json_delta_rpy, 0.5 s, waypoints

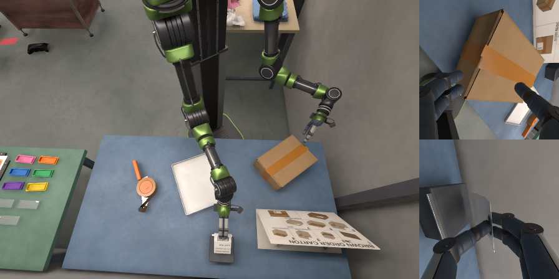R 720 -409 961, 78 -53 -34, 28 -19 94, 0, tips 0 -4 142, 12 7 146, -12 7 146. L 551 246 957, 25 -50 -83, 38 -74 56, 75, tips 0 47 145, 12 -45 147, -12 -45 147. Base. Camera 676 -424 1910, -37 20 -91, 52 85 -3

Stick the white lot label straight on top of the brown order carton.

{"right": {"position": {"x": 2.2, "y": -2.5, "z": 15.9}, "rotation": {"roll": -0.1, "pitch": -0.1, "yaw": -0.1}, "thumb": {"thumb_x": 0.0, "thumb_y": 15.9, "thumb_z": -8.9}, "index": {"index_x": 0.0, "index_y": -15.6, "index_z": -7.8}, "middle": {"middle_x": 0.0, "middle_y": -15.9, "middle_z": -8.0}}, "left": {"position": {"x": -0.3, "y": 0.2, "z": 0.2}, "thumb": {"thumb_x": 0.0, "thumb_y": -0.5, "thumb_z": -0.3}, "index": {"index_x": 0.0, "index_y": 0.4, "index_z": 0.1}, "middle": {"middle_x": 0.0, "middle_y": -0.3, "middle_z": -0.8}}, "base": {"forward": 0.2, "left": 0.1, "turn_left": 0.0}}
